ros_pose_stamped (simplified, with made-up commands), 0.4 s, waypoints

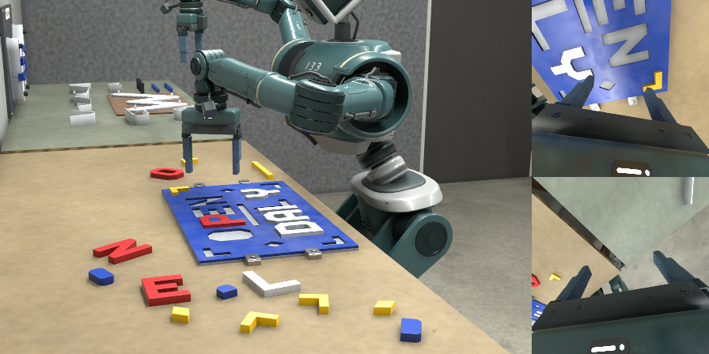R 301 -474 230, 0 0 -100, -51 -86 0, 110. L 385 195 64, 0 1 -100, 90 -45 -1, 88. Base. Camera 683 1656 422, -26 -93 -25, -96 27 0
right_pose: {position: {x: 0.3009, y: -0.4739, z: 0.2299}, orientation: {x: 0.965, y: -0.263, z: 0.000, w: 0.002}}
right_gripper: {position: 0.1100}
left_pose: {position: {x: 0.3848, y: 0.1954, z: 0.0637}, orientation: {x: -0.850, y: -0.526, z: 0.000, w: 0.004}}
left_gripper: {position: 0.0880}
base: {forward: 0.0000, left: 0.0000, turn_left: 0.000}

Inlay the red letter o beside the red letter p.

right_pose: {position: {x: 0.3009, y: -0.4740, z: 0.2299}, orientation: {x: 0.965, y: -0.263, z: 0.000, w: 0.001}}
left_pose: {position: {x: 0.4325, y: 0.0437, z: 0.0600}, orientation: {x: -0.907, y: -0.420, z: 0.000, w: -0.001}}
base: {forward: -0.0001, left: 0.0001, turn_left: 0.000}
